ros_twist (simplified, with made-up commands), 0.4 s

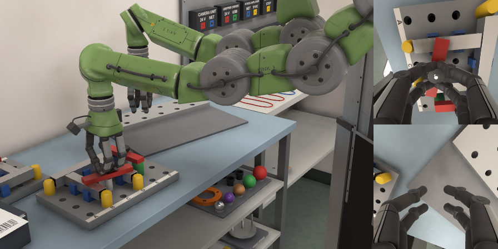R 389 -461 124, 0 0 -100, -37 -93 0, 28, tips 18 -22 147, 18 22 146, -18 22 146, -18 -22 147. L 527 -170 86, 0 0 -100, 47 -88 0, 0, tips 19 8 145, 18 -4 144, -18 -8 145, -18 4 144. Base. Camera 603 868 606, -24 -90 -38, -96 26 -2

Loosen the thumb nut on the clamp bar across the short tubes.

right_twist: {linear: {x: 0.000, y: 0.000, z: 0.000}, angular: {x: 0.00, y: 0.00, z: 0.00}}
right_gripper: {position: 0.028}
right_thumb: {thumb_x: 0.000, thumb_y: 0.000, thumb_z: 0.000}
right_index: {index_x: 0.000, index_y: 0.000, index_z: 0.000}
right_middle: {middle_x: 0.000, middle_y: 0.000, middle_z: 0.000}
right_ring: {ring_x: 0.000, ring_y: 0.000, ring_z: 0.000}
left_twist: {linear: {x: 0.000, y: 0.001, z: 0.001}, angular: {x: 0.00, y: 0.01, z: 0.03}}
left_gripper: {position: 0.000}
left_thumb: {thumb_x: 0.000, thumb_y: 0.000, thumb_z: 0.000}
left_index: {index_x: 0.000, index_y: 0.000, index_z: 0.000}
left_middle: {middle_x: 0.000, middle_y: 0.000, middle_z: 0.000}
left_ring: {ring_x: 0.000, ring_y: 0.000, ring_z: 0.000}
cmd_vel: {linear: {x: 0.000, y: 0.000}, angular: {z: 0.000}}
